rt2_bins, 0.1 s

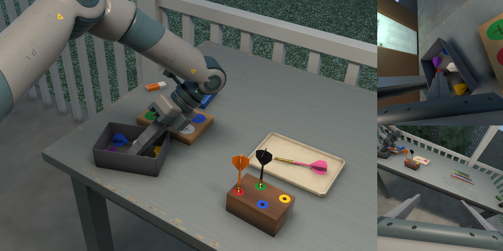R 638 -34 228, 41 70 -58, 90 -40 15, 128. L 297 671 35, -67 -23 -70, 42 66 -62, 0. Camera 446 -143 741, -2 79 -61, 100 2 0

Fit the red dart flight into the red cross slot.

0 128 128 128 128 128 128 0 128 128 132 128 128 128 255
